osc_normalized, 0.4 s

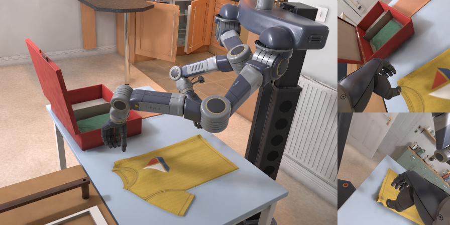R 250 42 85, -8 23 -97, -35 90 25, 41, tips 15 19 125, 21 75 125, 4 74 126, -13 75 122, -27 77 109. L 599 177 85, -9 23 -97, -35 90 25, 40, tips 15 -19 124, 21 -75 125, 4 -74 125, -12 -75 122, -27 -77 109. Base. Camera 654 1175 776, -20 -86 -48, -98 19 6

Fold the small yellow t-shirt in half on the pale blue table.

[0.000, 0.000, 0.000, 0.000, 0.000, 0.000, 0.16, 0.000, 0.000, 0.000, 0.000, 0.000, 0.000, 0.000, 0.000, 0.000, 0.000, 0.000, 0.000, 0.000, 0.000, 0.000, -0.002, -0.002, 0.004, 0.000, 0.000, 0.000, 0.16, 0.000, 0.000, 0.000, 0.000, 0.000, 0.000, 0.000, 0.000, 0.000, 0.000, 0.000, 0.000, 0.000, 0.000, 0.000, 0.000, 0.000, 0.000]
